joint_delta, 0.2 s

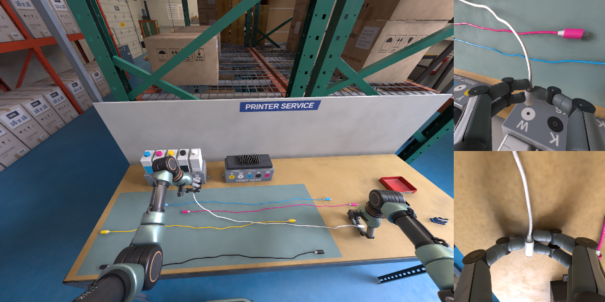R joints 0 52 71 47 -78 -9, 388 -626 860, -2 -12 -99, 100 -9 -1, 11, tips 0 -15 130, 12 13 130, -12 13 131. L joints 27 -3 78 18 -97 -85, 586 129 931, 12 -35 -93, 2 93 -35, 5, tips 0 13 129, 12 -7 130, -12 -12 131. Torso joints 819. Base. Camera 137 -7 1588, 75 -5 -66, -6 -100 0

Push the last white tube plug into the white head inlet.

R500499499499500499498t500498500i500496501m500500499 L500500500499500500495t500484490i500514492m500515491 B500500500
